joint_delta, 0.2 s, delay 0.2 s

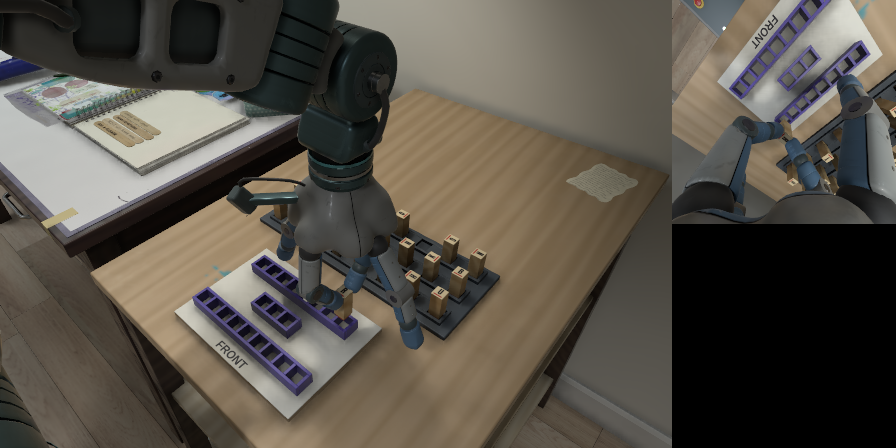R joints 55 -54 12 109 0 59 -1, 506 -142 83, -1 0 -100, 100 1 -1, 11, tips 0 -14 157, 97 0 156, 0 16 157, -98 0 156. Torso joints 459. Base. Camera 236 -398 499, 54 53 -65, 68 -73 -3

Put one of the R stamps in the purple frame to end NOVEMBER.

R501500503503500493499489t500508496i500500500m500486493r500500500 B500500500
